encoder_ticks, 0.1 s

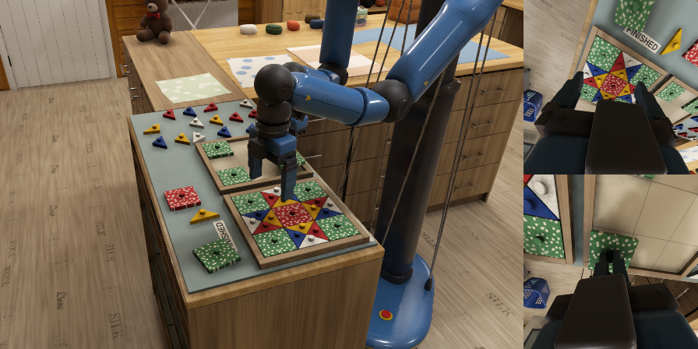R joints -22 0 115 -1 -115 19, 394 -89 951, 0 -1 -100, 6 -100 1, 12. L joints -10 39 76 0 -114 10, 632 118 1052, 0 0 -100, 0 -100 0, 94. Torso joints 776. Base. Camera 1186 752 1610, -54 -65 -54, -77 63 2
1794,2043,3353,2042,745,2261,12,1933,2487,2907,2047,749,2161,94,776,0,0,2048

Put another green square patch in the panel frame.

1796,2029,3337,2046,779,2254,0,1933,2487,2908,2047,749,2161,94,776,0,0,2048
